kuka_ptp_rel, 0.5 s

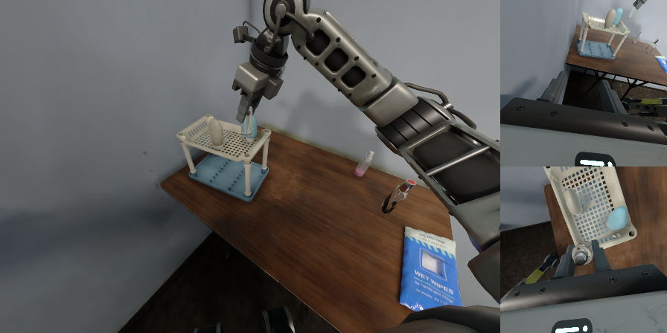R joints 82 27 -54 94 -103 101 16, 507 -79 315, 27 27 -92, 69 -72 -1, 29. L joints 44 120 -75 103 7 60 68, 324 447 262, 62 -69 -38, -74 -67 0, 60. Torso joints 378. Base. Head -11 43. Camera 121 -16 505, 71 -14 -69, -19 -98 0

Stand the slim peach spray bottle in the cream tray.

R: PTP_REL {A1 7.94, A2 -14.35, A3 -4.81, A4 -32.92, A5 -6.65, A6 -6.57, A7 -8.55}
R: GRIP(26.8)
